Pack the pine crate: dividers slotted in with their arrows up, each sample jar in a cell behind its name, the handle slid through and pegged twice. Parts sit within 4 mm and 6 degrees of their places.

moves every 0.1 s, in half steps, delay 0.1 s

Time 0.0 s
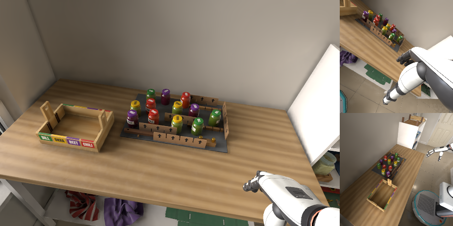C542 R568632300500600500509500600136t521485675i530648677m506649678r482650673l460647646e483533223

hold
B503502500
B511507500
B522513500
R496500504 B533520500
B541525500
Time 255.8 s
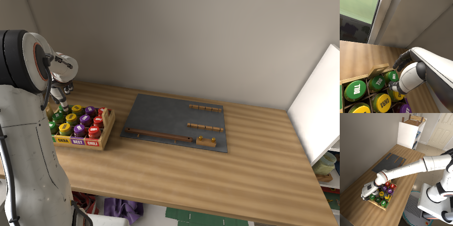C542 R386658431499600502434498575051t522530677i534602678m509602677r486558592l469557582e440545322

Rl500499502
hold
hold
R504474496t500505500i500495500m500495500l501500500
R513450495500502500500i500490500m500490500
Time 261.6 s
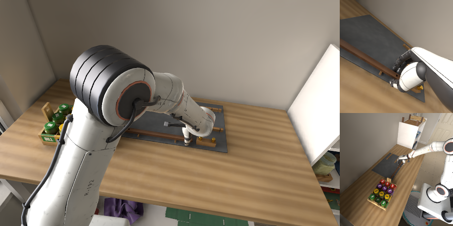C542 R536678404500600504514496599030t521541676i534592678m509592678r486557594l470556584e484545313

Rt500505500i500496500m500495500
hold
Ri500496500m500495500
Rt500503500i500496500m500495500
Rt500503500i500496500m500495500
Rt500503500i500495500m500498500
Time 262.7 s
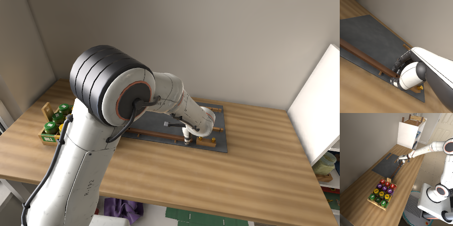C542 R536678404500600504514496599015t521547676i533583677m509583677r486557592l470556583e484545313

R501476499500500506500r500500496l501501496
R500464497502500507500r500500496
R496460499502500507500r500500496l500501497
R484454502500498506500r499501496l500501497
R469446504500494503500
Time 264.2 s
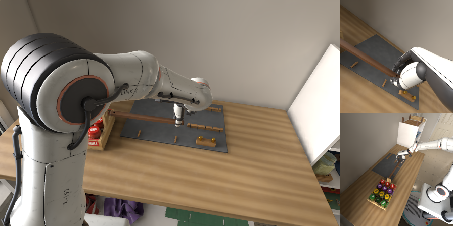C542 R523652406494600503507497600014t522548676i533583677m509583677r486560580l469559572e471538302

R489498500500494497500
R492498500500496497500
hold
hold
R493498499
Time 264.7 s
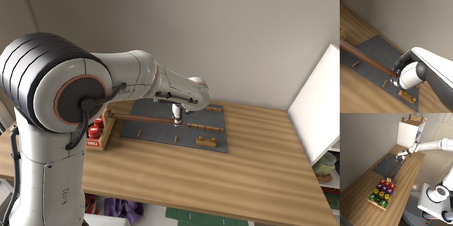C542 R521652406496600504504497600014t522548676i533583677m509583677r486560580l469559572e470538302

R486498498
R483498498
R484498499
R483498501
R482498499
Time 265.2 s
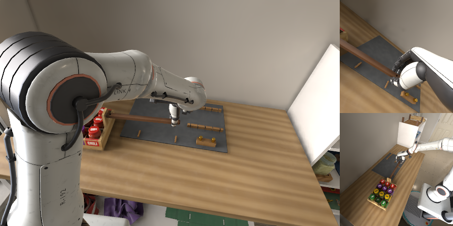C542 R518652406496600504504497600014t522548676i533583677m509583677r486560580l469559572e469537301

R479498499
R480498501
R486498500
hold
hold
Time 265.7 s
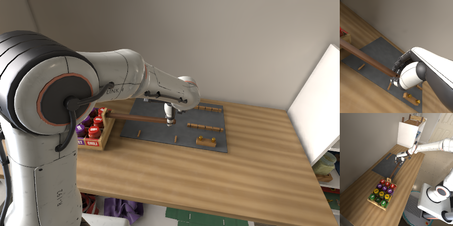C542 R513652407496600503504497600014t522548676i533583677m509583677r486560580l469559572e467537300

hold
R480498501
R462498503
R451498503
R446498502
R445498503
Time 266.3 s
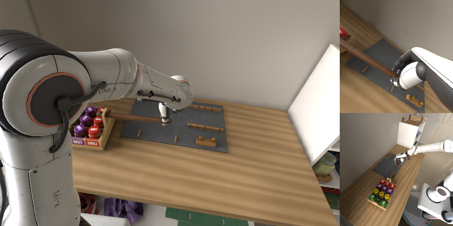C542 R507652407496600504504497600014t522548676i533583677m509583677r486560580l469559572e464536298

R445498503
R446498505
R448498503
R446498502
R446498502
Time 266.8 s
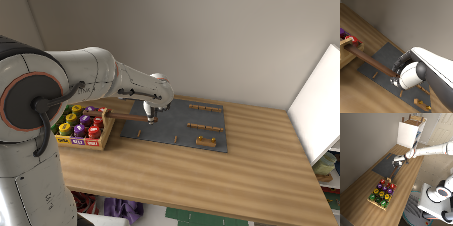C542 R492652408497600503505497600014t522548676i533583677m509583677r486560580l469559572e459535294

R445498503
R446498505
R448498503
R448498503
R446498505
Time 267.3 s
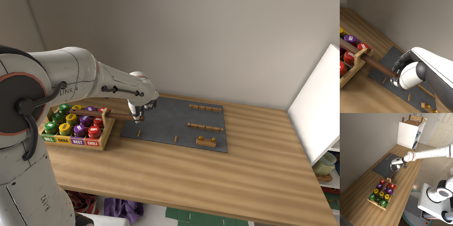C542 R477652409497600503504497600014t522548676i533583677m509583677r486560580l469559572e456534291

R445498503
R446498502
R448496503
R452498504
R459498503
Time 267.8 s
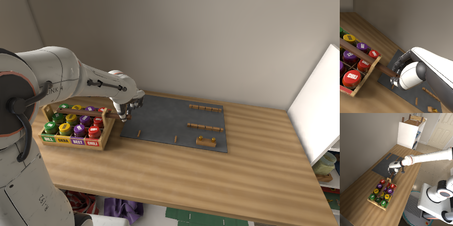C542 R462652410497600504504497600014t522548676i533583677m509583677r486560580l469559572e454534289

R477498501
hold
hold
R500498497
hold
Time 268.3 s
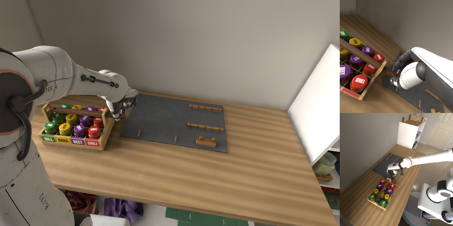C542 R457652411496600504504497600014t522548676i533583677m509583677r486560580l469559572e454534288

R496498499
R493498499
R492498500
R489498500
R486498500
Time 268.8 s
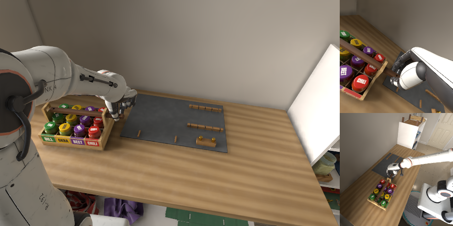C542 R456652411496600504504497600014t522548676i533583677m509583677r486560580l469559572e454534288

R486498500
R486498500
R484498499
R484498499
R483498501
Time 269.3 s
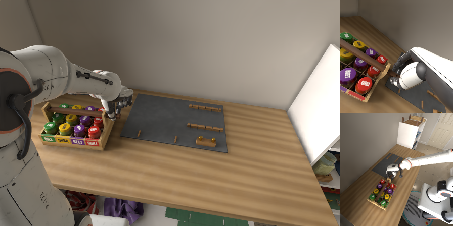C542 R452652411496600504504497600014t522548676i533583677m509583677r486560580l469559572e453534288

R486498500
hold
hold
hold
hold
hold
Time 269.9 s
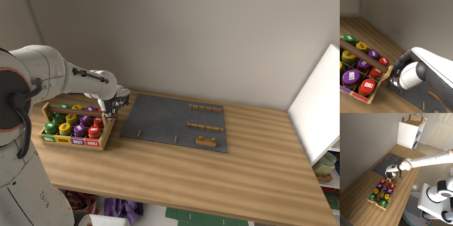C542 R449652411496600504504497600014t522548676i533583677m509583677r486560580l469559572e453534288

hold
R501500499
hold
Ri498488496r500501499
hold
Rt502522493i499491497m499488495
Rt500507498i500497499m499496498
Rt500499500i500501500m500501500r500499500
Rt500499500m500501500
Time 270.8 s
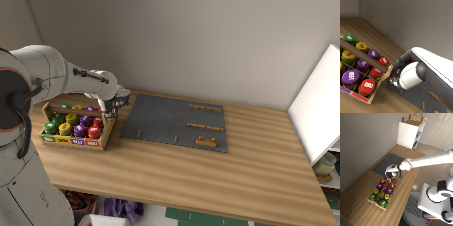C542 R449652411496600504504497600015t522547676i534584678m509583677r486561579l469559572e453534288

Rt500499500i499502500m500502500
Rt500498500i500502500m500502500
Rt500495500i500506500m500507500r500500502l500499502
Rt500494500r500499505l500499504
Rt500497500i500504500m500505500l501496506
Rr500498509l501498507
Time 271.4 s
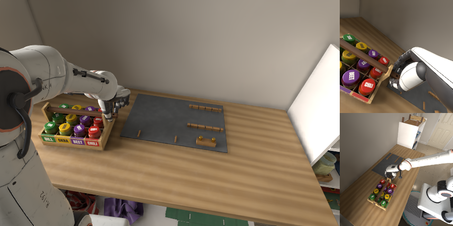C542 R449652411496600504504497600030t521540676i533591678m509591678r486559583l469558575e453534288

R503498497
R514498497r500499506l500500504
R528498496
R537498496i500501500r500500503l501500502
R538498497499500499500l501500502
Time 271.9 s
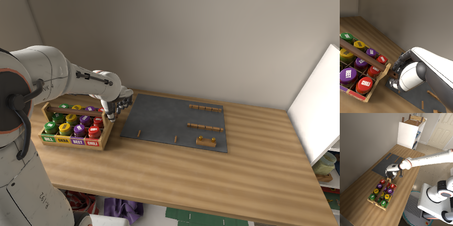C542 R453652411496600504504497600031t521540676i534592678m509593678r486557592l469556582e453534288

R534500502l501500502
R527500506
R519500515497502497500
R506500522496504496500
R497500524497504494500
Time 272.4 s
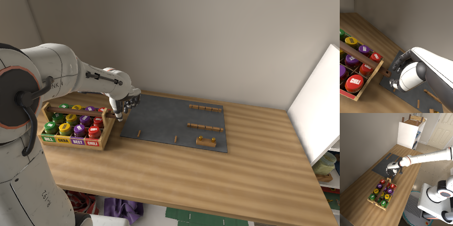C542 R460652413497600502505499600031t521540676i534593678m509593678r486557594l470556584e454534291

R492500520
R489498512
R483500503
R480498501500500500500
R482498499
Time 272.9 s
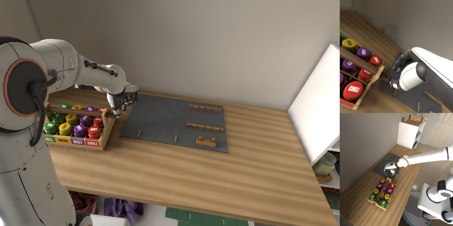C542 R457653417499600500506500600031t521540676i534593678m509593678r486557594l470556584e454535295

R486498500
R489498500
hold
R500496497
R506490497
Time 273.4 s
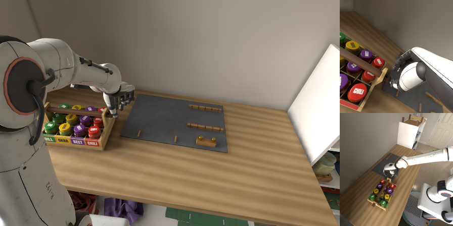C542 R454652417499600500506500600031t521540676i534593678m509593678r486557594l470556584e454535296

R511480497
R513466498
R510452498
R507442498
R506442497
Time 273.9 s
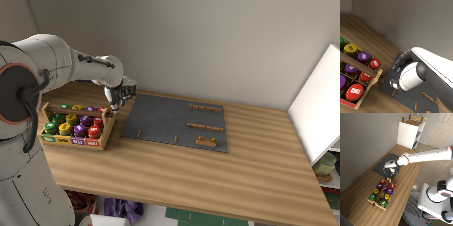C542 R456644417499600501506500600031t521540676i534593678m509593678r486557594l470556584e454534292

R506448497
R506460497
R504476498
hold
hold
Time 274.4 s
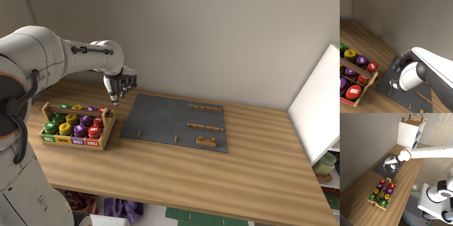C542 R457634417499600500506500600031t521540676i534593678m509593678r486557594l470556584e453534287

hold
hold
Rt500498501i500503501m500499500
Rt500487503i499516504m499490494
Rt499468503i496535503m498471466
Rt500459500i491540499m499470442
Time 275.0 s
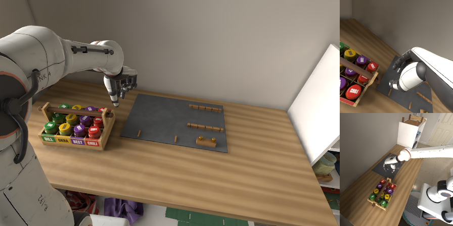C542 R457634417499600500506500600042t521532679i533605681m508585672r486557594l470556584e453534287

Rt501460496i493535496m501485448
Rt501475495i493521495m501500468
Rt500488497m501501486
Rm500500493
Ri499502499
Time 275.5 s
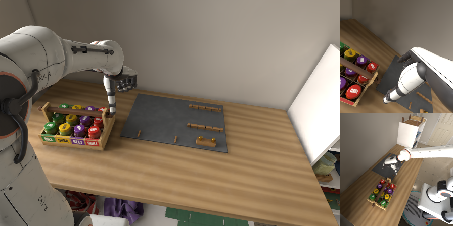C542 R457634417499600500506500600099t521484675i522647677m509562607r486557594l470556584e453534287

Rm500500499
hold
hold
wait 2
R521506495500502500500t500509502i499495501
R546514491501506499500t500515502i499490501
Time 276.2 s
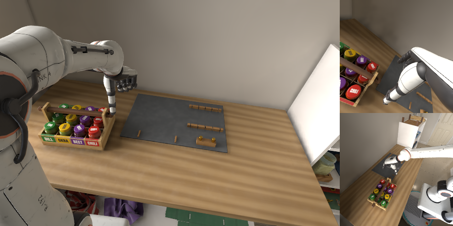C542 R457634417499600500506500600098t521484675i522645677m509562605r486557594l470556584e453534287

R570524486501508499500t500514501i500491500
R584528483500508500500t500510500i500494499
R594532481501510501500t500509499i500493499
R597532481501510499500t500510500i500490500
R598534480501510499500t500510500i500490500
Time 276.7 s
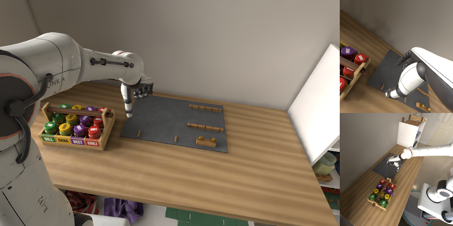C542 R476640414499600501513499599071t521504677i521630678m509562605r486557594l470556584e455534289

R597534481501510499500t500511500i500489500
R598534480503510497500t500510500i500490500
R597534481501510496500t500509500i500489500
R598534480500512497500t500509500i500488500
R599532483501512499500t500509500i500488500
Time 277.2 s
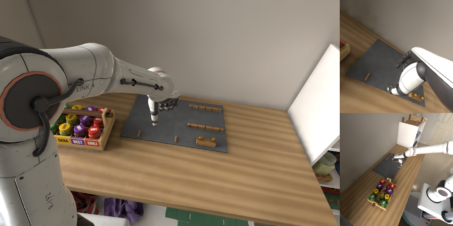C542 R503650410499600502522498597046t521520677i521612678m509562605r486557594l470556584e460535295

R597534481503510497500t500510500i500494500
R597534481501510496500t500502499i500495499
R597534481501510496500t500511498i501486497m500500497r500500497l500500498
R597532481501510499500t500499500i500498500m500501500r499500500l500499500
R591532482501510499500t501507499i501494499m500500499r500500498l500500499
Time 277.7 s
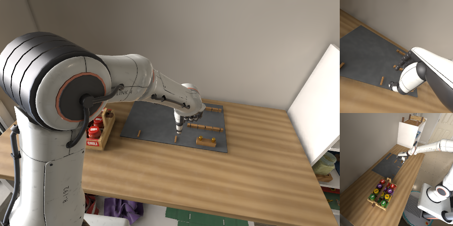C542 R530659406500600503532497595026t521532676i522598677m509561604r486557593l470556584e471538304

R584528483503510497500t500498501i499506501m500500502r500500501l500500501
R567522487501508496500
R546514491501506496500
R523506496
hold
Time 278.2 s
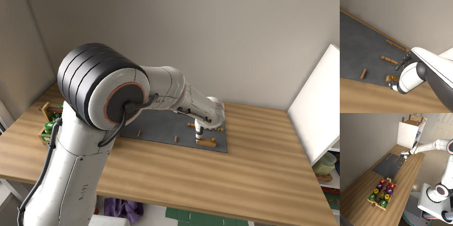C542 R551667402501600504539496592026t521533677i522600678m509561605r486557594l469555584e482543309

hold
hold
hold
R499498499
hold
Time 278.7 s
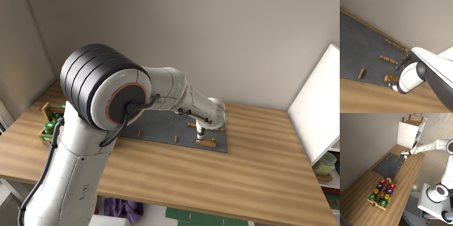C542 R552667402502600504539495592027t521533677i521600678m509561605r486557594l469555584e483543309

R496498499
hold
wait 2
R501504499t500506500i500496500
R500510497
R500514497t500506500i500495500
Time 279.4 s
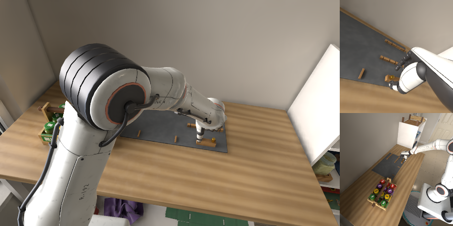C542 R552667402502600504539495592025t522534677i522600678m509561605r486557594l469555584e483543309

R499514499t500505500i500495500
R499516499t500504500i500495500
R499516499t500504500i500495500
Rt500504500i500495500
Rt500504500i500495500
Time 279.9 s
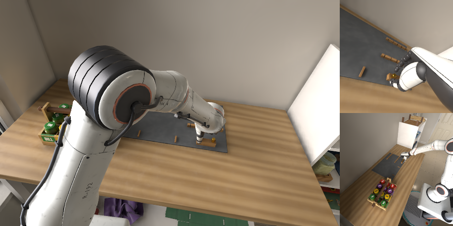C542 R552672402502600504539495592013t522542677i522592678m509561605r486557594l469555584e484545311

Rt499504500i500495500
R499498499t499504500i500494500
Rt499505500i500494500
Rt500505500i500494500
Rt500501500i500498500
